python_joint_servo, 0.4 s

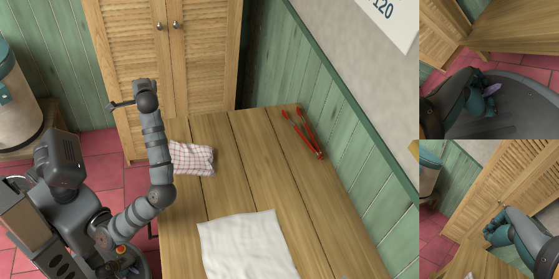R joints 149 32 -92 70 132 -71 2, 400 -31 1080, 24 30 -92, 57 72 39, 0, tips 14 40 123, 21 49 125, 4 49 125, -13 51 122, -27 53 110. L joints -5 -4 -94 51 -48 -67 128, 126 -77 220, 3 -12 -99, -99 -14 -2, 19, tips 17 -23 106, 17 -71 108, 6 -43 74, -10 -40 66, -22 -39 60. Torso joints 396. Camera -163 -738 1879, 53 39 -75, 60 -80 0
right.servo_j([2.602, 0.566, -1.614, 1.221, 2.312, -1.245, 0.033])
right.gripper.move(0.000)
right.move_thumb(0.014, 0.040, 0.123)
right.move_index(0.021, 0.049, 0.125)
right.move_middle(0.004, 0.049, 0.125)
right.move_ring(-0.013, 0.051, 0.122)
right.move_little(-0.027, 0.053, 0.110)
left.servo_j([-0.079, -0.074, -1.636, 0.891, -0.831, -1.170, 2.237])
left.gripper.move(0.019)
left.move_thumb(0.017, -0.023, 0.106)
left.move_index(0.017, -0.071, 0.108)
left.move_middle(0.006, -0.043, 0.074)
left.move_ring(-0.010, -0.040, 0.066)
left.move_little(-0.022, -0.039, 0.060)
torso.move(0.396)

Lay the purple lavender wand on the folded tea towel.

right.move_thumb(0.015, 0.044, 0.122)
right.move_index(0.022, 0.050, 0.125)
right.move_middle(0.004, 0.050, 0.125)
right.move_ring(-0.013, 0.050, 0.122)
left.servo_j([-0.078, -0.074, -1.635, 0.891, -0.830, -1.169, 2.235])
left.gripper.move(0.012)
left.move_thumb(0.017, -0.028, 0.107)
left.move_index(0.017, -0.065, 0.108)
left.move_little(-0.021, -0.039, 0.060)
